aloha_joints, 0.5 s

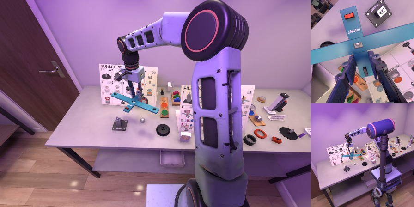R joints -2 33 36 86 -21 67 -111, 511 239 230, 1 -1 -100, 45 89 0, 31. Torso joints 407. Base. Head 0 46. Camera 1 135 695, 70 0 -72, 0 -100 0
[-0.031, 0.583, 0.635, 1.509, -0.374, 1.167, -1.938, 0.23, 0.407, 0.000, 0.000, 0.000, 0.000, 0.799]

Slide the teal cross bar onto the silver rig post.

[-0.166, 0.720, 0.683, 1.526, -0.499, 1.061, -2.091, 0.00, 0.407, 0.000, 0.000, 0.000, 0.001, 0.798]
